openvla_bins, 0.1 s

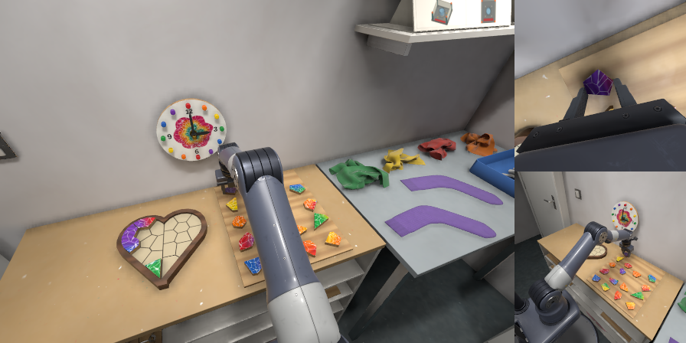R -111 77 983, -5 63 78, 97 -15 19, 51. Base. Camera 709, 0 -78 -63

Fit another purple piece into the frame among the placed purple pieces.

128 127 127 128 128 128 96 128 128 128
